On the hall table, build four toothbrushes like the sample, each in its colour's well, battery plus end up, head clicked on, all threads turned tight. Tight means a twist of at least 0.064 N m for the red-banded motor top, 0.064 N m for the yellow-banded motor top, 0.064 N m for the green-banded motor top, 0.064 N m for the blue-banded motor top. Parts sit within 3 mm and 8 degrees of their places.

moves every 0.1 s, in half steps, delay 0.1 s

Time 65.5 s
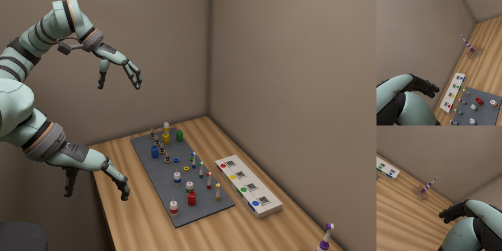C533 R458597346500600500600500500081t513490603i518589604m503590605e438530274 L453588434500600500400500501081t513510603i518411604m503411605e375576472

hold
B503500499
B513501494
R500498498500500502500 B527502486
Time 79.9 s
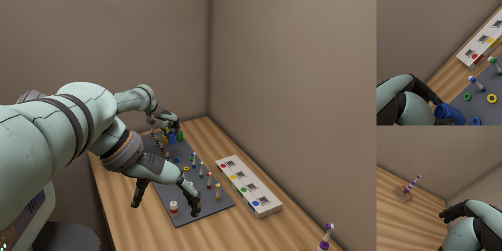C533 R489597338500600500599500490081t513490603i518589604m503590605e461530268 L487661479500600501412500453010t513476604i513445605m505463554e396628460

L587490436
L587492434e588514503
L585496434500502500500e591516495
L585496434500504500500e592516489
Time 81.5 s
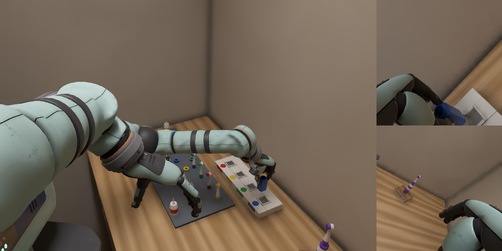C533 R489597337500600500599500490081t513490603i518589604m503590605e461530269 L560673428500600500409500458010t513476604i513445605m505462553e466635434

L499522496
L496506498500502500500
hold
hold
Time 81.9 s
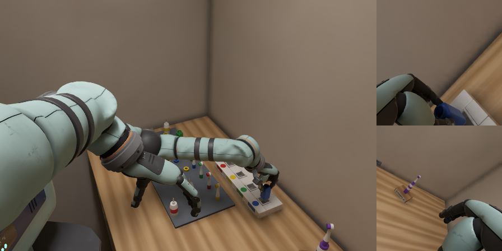C533 R489597338500600500599500490081t513490603i518589604m503590605e461530269 L561677427500600500409500459010t513476604i513445605m505462553e466636433

L497502496500504498500
L495508493502508496500
L497510496
L498510498
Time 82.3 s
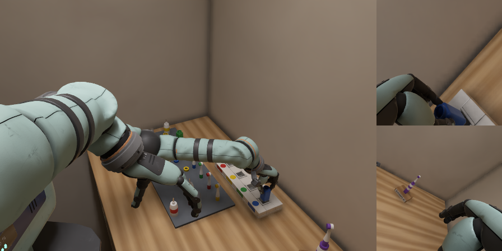C533 R489597337500600500599500490081t513490603i518589604m503590605e461530268 L561679426501600501408502462010t513476604i513445605m505462553e465637433

L498512498
L496514498
L496518498
L500514498
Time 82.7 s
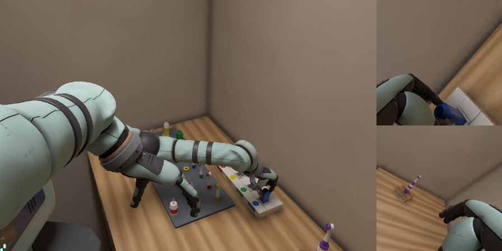C533 R489597337500600500599500490081t513490603i518589604m503590605e461530269 L560682426502600501408502462010t513477604i513445605m505462553e465638432

hold
hold
L496494498
hold
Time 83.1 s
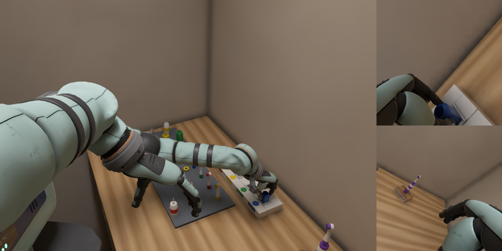C533 R489597338500600500599500490081t513490603i518589604m503590605e461530268 L561684426501600501408502462010t513477604i513445605m505462553e465638432

hold
hold
Lt500493499i501506499
L498494498t500499500i500500501
Lt500501500i500499500
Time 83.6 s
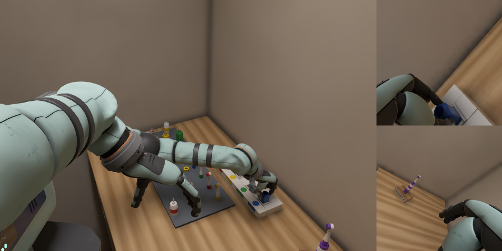C533 R489597338500600500599500490081t513490603i518589604m503590605e461530268 L561684426502600501408502462011t513477604i513445605m505462553e465638432

Lt500502500i500499500
Lt500502500i500499499
Lt500503500i500498500
Lt500504500i500497500
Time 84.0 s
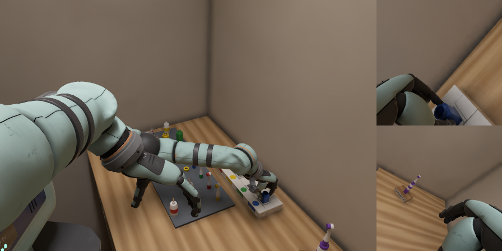C533 R489597337500600500599500490081t513490603i518589604m503590605e461530268 L561684426502600501408502462014t513479604i512443605m505462553e465638432

Li500497500m500501503
L496494500i500497500m500501506
Lm500501506
Lt500501500m500500505
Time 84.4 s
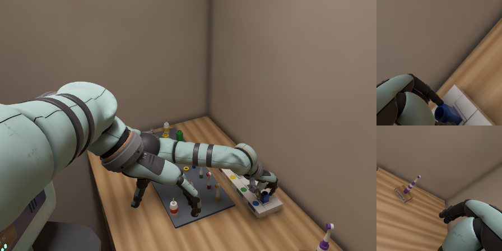C533 R489597338500600500599500490081t513490603i518589604m503590605e461530268 L560684426502600501407502462019t513483604i512439605m505464557e465638432

Lm500500504
Lm500500502
Lm500500502
L496486498500502500500t500502500i500498500
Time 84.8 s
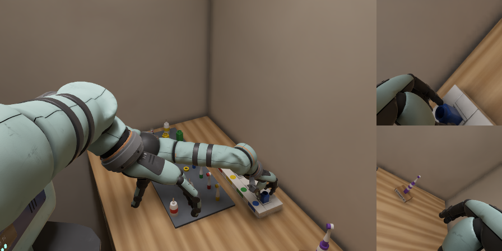C533 R489597338500600500599500490081t513490603i518589604m503590605e461530268 L560684426502600501408502462019t512483604i512438605m505464561e465638432

L494470497
L480458499500508500500
L453454502500516500500
L429460503500520500500
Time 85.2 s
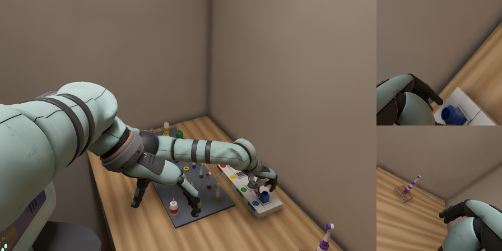C533 R489597337500600500599500490081t513490603i518589604m503590605e461530268 L557678426502600501406502467022t512485604i512437605m505464562e460638438

L413474503500524502500
L407488504500524502500
L405494504500524502500
L405496502498524502500
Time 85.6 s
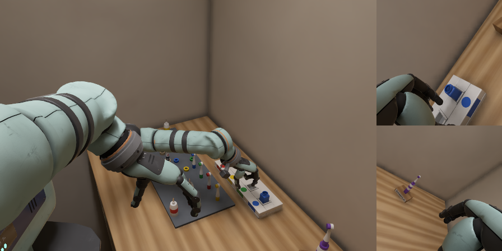C533 R489597338500600500599500490081t513490603i518589604m503590605e461530268 L539674427502600501401502483022t512485604i512436605m505464562e443638450

L405498502498524502500
L405498504500526502500
L403498504500526502500
L409500503500524502500
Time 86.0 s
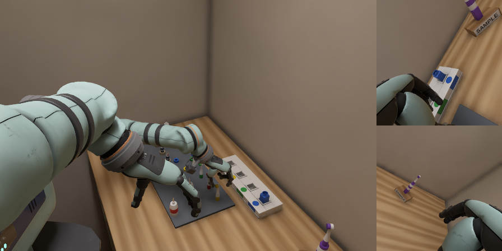C533 R489597338500600500599500490081t513490603i518589604m503590605e461530268 L518673429501600501400501502022t512485604i512436605m505464562e424633459

L417502502500520502500
L435506502500516502500
L458512501500512502500
L478512499
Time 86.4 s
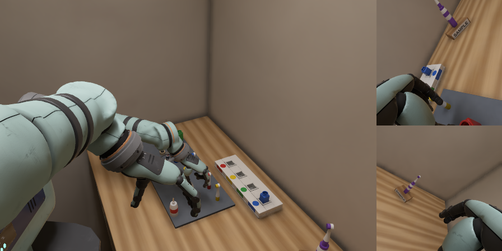C533 R489597338500600500599500490081t513490603i518589604m503590605e461530268 L502675429501600500401501516022t512485604i512436605m505464562e411628463

hold
hold
hold
hold
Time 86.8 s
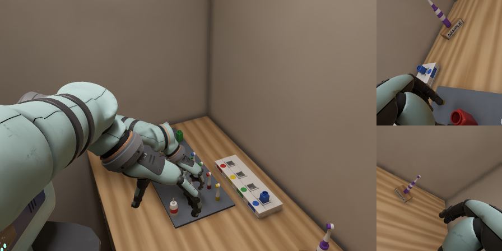C533 R489597338500600500599500490081t513490603i518589604m503590605e461530268 L501677429500600500401500517022t512485604i512436605m505464562e410628462

L497508496
L497520494
L499530496
L498534498t500497500i500503500
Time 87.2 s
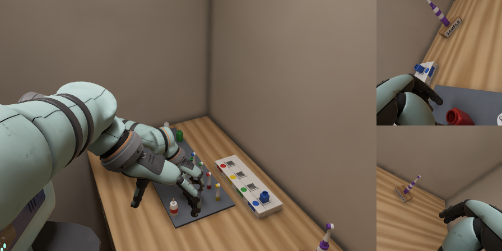C533 R489597338500600500599500490081t513490603i518589604m503590605e461530268 L501681429500600500401500517022t512485604i512436605m505464562e410631461

L498524500t500495500i500505500
L498514500i500505500
Lt500496500i500505500
L498498498t500496500i500505500
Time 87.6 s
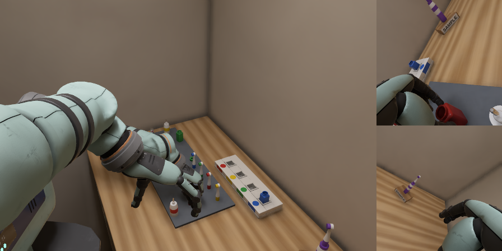C533 R489597338500600500599500490081t513490603i518589604m503590605e461530268 L501685429500600500402500517015t512480604i513442605m505464562e410633459

Li500505500
Lt500496500i500505500
Lt500498500i500503499
Lt501493498i502508497m500500498
L498494500t501488497i502512496m500500497
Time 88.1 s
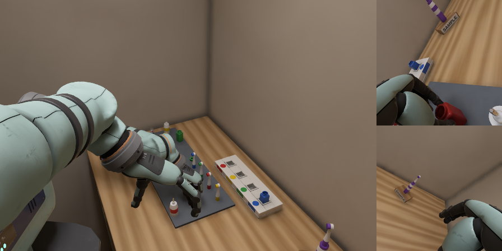C533 R489597337500600500599500490081t513490603i518589604m503590605e461530268 L501685429500600500401500517012t512478605i512445605m505464562e410633459

L498476500500498500500t501487496i502512496
L500456500500494500500t501486496i501512496m500500497
L505434507500488500500m500500497
L514418518498484500500t501487497
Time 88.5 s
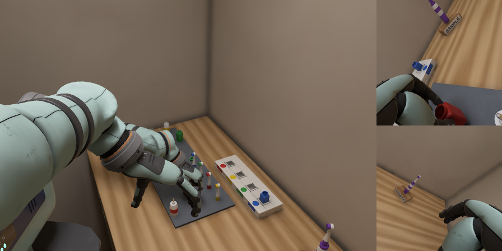C533 R489597338500600500599500490081t513490603i518589604m503590605e461530268 L501679429500600500401500514010t513477604i513446605m505464559e411629462

L528420534500480500500m500500497
L540430549500478500500
L553446561500480498500
L558464570500480498500m500500498e544484505
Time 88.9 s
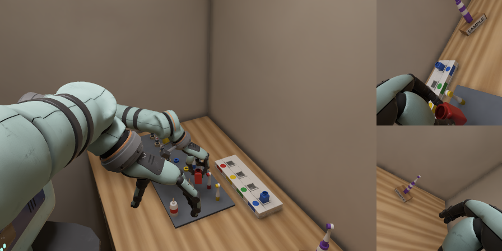C533 R489597337500600500599500490081t513490603i518589604m503590605e461530268 L509664438500600499400500499010t513477604i513446605m506464555e418621466

L561478574500478500500e547498498
L561490576502478500500
L561500574502478498500t501487496m500499499
L561508574502478498500
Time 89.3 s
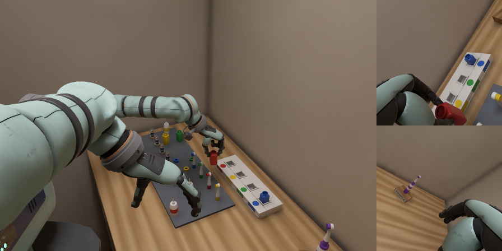C533 R489597338500600500599500490081t513490603i518589604m503590605e461530268 L523660455500600499402499483010t513477604i513446605m506464554e429621465

L559520572502478498500
L554534567502478500500
L542550552502480500500
L528558534502484498500
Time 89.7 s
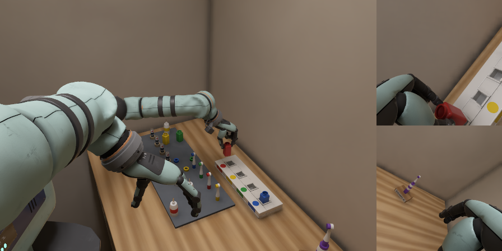C533 R489597338500600500599500490081t513490603i518589604m503590605e461530268 L536666471499600499406499466010t513477604i513446605m506463553e441624460

L514552516502488498500
L503538504502492498500
L498520500
hold
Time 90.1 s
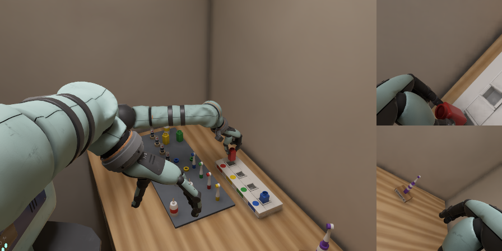C533 R489597338500600500599500490081t513490603i518589604m503590605e461530268 L539677475500600499409500459010t513477604i513446605m506463553e444628457

hold
L499498496
hold
L496504498500498502500
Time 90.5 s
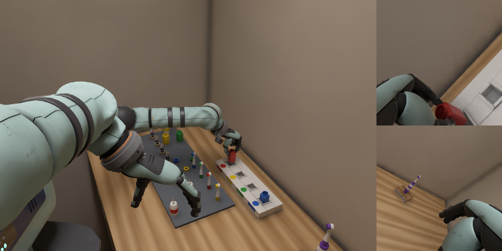C533 R489597338500600500599500490081t513490603i518589604m503590605e461530268 L539677474500600500409500459010t513477604i513446605m506463553e444628457

L494510499500496502500
L494512499
L496512498
L498512498
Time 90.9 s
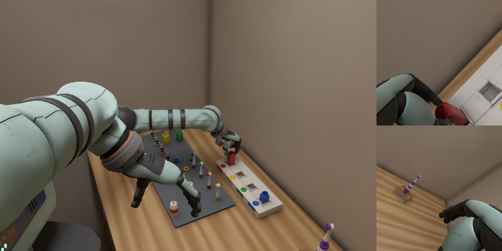C533 R489597338500600500599500490081t513490603i518589604m503590605e461530268 L538680474499600499410499457010t513477604i513446605m506463553e444629456

L498512498
L498512498
L498510498
L498504498
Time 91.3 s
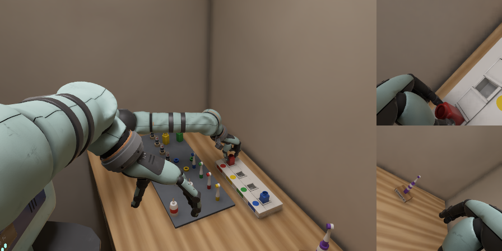C533 R489597338500600500599500490081t513490603i518589604m503590605e461530268 L538684474499600499409499457010t513477604i513446605m506463553e445631455

hold
hold
Lt501490498i502509498
L498494500t500497499i500503499
Lt500501500i500499500
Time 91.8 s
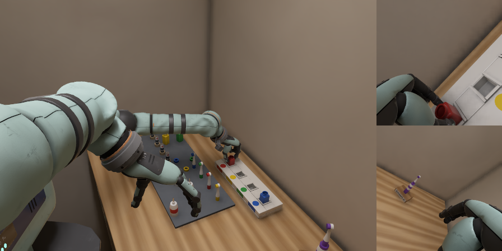C533 R489597338500600500599500490081t513490603i518589604m503590605e461530268 L538685474499600499409499457011t513477604i513445605m506463553e445631455

Lt500501500i500499500
Lt500502500i500498500
Lt500502500i500498500
Lt500504500i500496500m500500501
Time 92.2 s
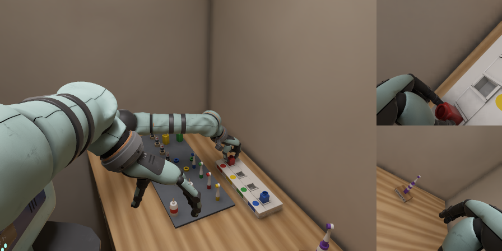C533 R489597338500600500599500490081t513490603i518589604m503590605e461530268 L539684475499600499409499457014t512480604i513443605m506463553e445631455

Li500496500m500501505
Lm500501506
L496492498t500502500i500497500m500501506
L494478499500498502500t500502500i500497500m500500505
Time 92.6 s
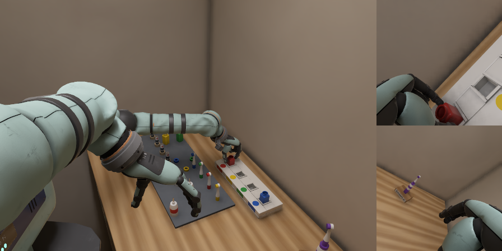C533 R489597338500600500599500490081t513490603i518589604m503590605e461530268 L538684475499600499409499458019t512483604i513439605m506464558e445631455

L487464504500496500500
L463462522500492500500
L435470538500488500500
L422478547500486500500
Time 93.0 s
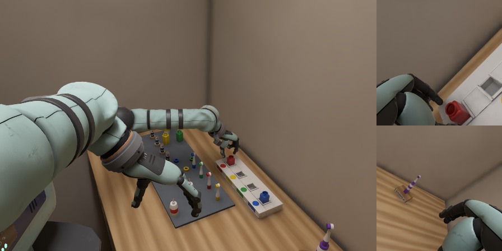C533 R489597337500600500599500490081t513490603i518589604m503590605e461530268 L533678478499600499412499453022t512484604i512437605m506464562e437627460

L417486550500484500500
L415490552500484500500
L415492552500484500500
L415494550500484500500
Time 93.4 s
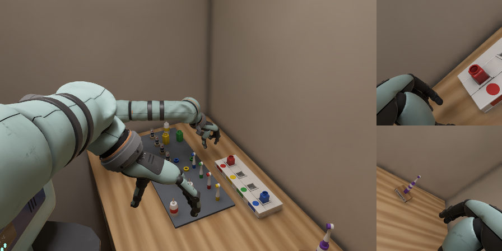C533 R489597338500600500599500490081t513490603i518589604m503590605e461530268 L515676490499600499418499443022t512484604i512436605m506464562e421623465

L415496550500484500500
L415496552502484500500
L415496552502484500500
L417498552500484500500
